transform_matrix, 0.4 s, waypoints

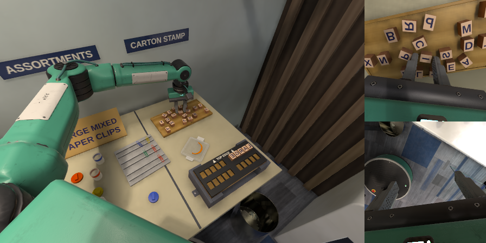R 346 -531 307, 0 0 -100, 0 -100 0, 110. L 676 255 39, -1 0 -100, -56 83 1, 28. Base. Head 22 45. Camera 129 29 559, 65 26 -71, 37 -93 0
right matrix: 1.000 0.000 -0.002 0.346 0.000 -1.000 0.002 -0.531 -0.002 -0.002 -1.000 0.307; gripper: 0.110
left matrix: -0.831 -0.556 -0.005 0.676 -0.556 0.831 0.003 0.255 0.003 0.005 -1.000 0.039; gripper: 0.028
base: 0.000 0.000 0.000
head: 0.377 0.792

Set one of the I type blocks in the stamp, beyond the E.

right matrix: 1.000 0.001 -0.001 0.346 0.001 -1.000 0.002 -0.531 -0.001 -0.002 -1.000 0.307
left matrix: -0.831 -0.556 0.002 0.675 -0.556 0.831 0.007 0.254 -0.005 0.005 -1.000 0.030; gripper: 0.000
base: 0.000 0.000 -0.001
head: 0.374 0.792
